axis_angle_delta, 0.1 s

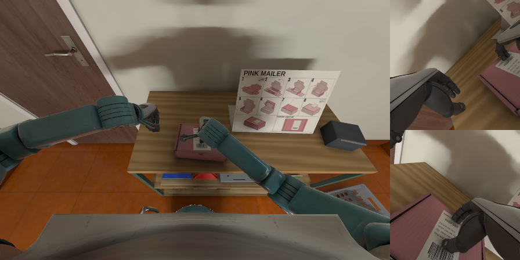R 458 -31 844, 5 8 -100, 99 -10 4, 51, tips 15 14 124, 21 79 125, 4 80 124. L 450 162 925, 2 0 -100, -100 8 -2, 23, tips 15 -28 124, 21 -66 126, 4 -66 126. Base. Head 0 56. Camera 135 -1 1358, 56 0 -83, 0 -100 0

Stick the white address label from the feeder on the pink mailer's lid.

right position: -0.2 0.1 -0.7; rotation: 0.02 0.98 0.21 1.1; gripper: 5.1; thumb: 0.0 0.0 0.0; index: -0.1 0.0 0.0; middle: 0.1 0.0 0.1
left position: 0.1 0.1 -0.1; rotation: -0.23 0.97 0.05 0.1; gripper: 2.3; thumb: 0.0 0.0 0.0; index: 0.0 0.0 0.0; middle: 0.0 0.0 0.0
base: 0.0 0.0 0.0
head: 0.1 -0.1
